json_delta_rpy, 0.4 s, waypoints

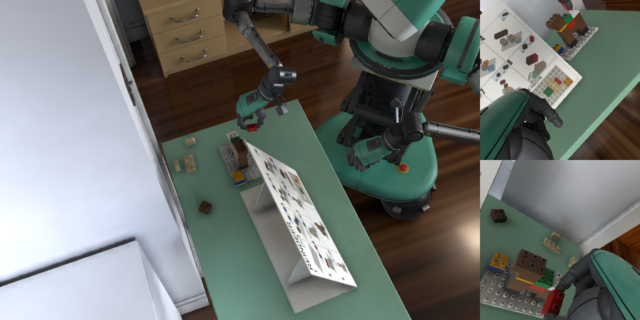R 524 -294 153, 0 0 -100, 58 -81 0, 15, tips 16 24 124, 15 64 125, 7 45 63, -10 43 56, -22 42 51. L 486 56 123, 0 -4 -100, -52 85 -3, 30, tips 15 -16 124, 15 -77 125, 7 -44 74, -10 -40 66, -22 -39 59. Base. Camera 1369 249 1546, -44 -31 -84, -47 88 -8

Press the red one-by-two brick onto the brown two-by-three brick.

{"right": {"position": {"x": 72.5, "y": 6.1, "z": 15.9}, "rotation": {"roll": -0.2, "pitch": -0.5, "yaw": 13.6}, "grip": 0.00, "thumb": {"thumb_x": 4.6, "thumb_y": 39.8, "thumb_z": -17.6}, "index": {"index_x": 7.8, "index_y": -39.0, "index_z": -21.0}, "middle": {"middle_x": 0.0, "middle_y": 0.0, "middle_z": -0.1}, "ring": {"ring_x": -0.1, "ring_y": 0.3, "ring_z": -0.3}, "little": {"little_x": 0.6, "little_y": -0.8, "little_z": 0.2}}, "left": {"position": {"x": 0.2, "y": 0.0, "z": -0.6}, "rotation": {"roll": 0.0, "pitch": 0.1, "yaw": 0.0}, "thumb": {"thumb_x": 0.1, "thumb_y": -0.1, "thumb_z": -0.3}, "index": {"index_x": 0.0, "index_y": -0.7, "index_z": 0.2}, "middle": {"middle_x": 0.0, "middle_y": 0.1, "middle_z": -0.5}, "ring": {"ring_x": 0.0, "ring_y": 0.0, "ring_z": 0.1}, "little": {"little_x": 0.5, "little_y": -0.2, "little_z": -0.4}}, "base": {"forward": 0.1, "left": 0.0, "turn_left": 0.0}}
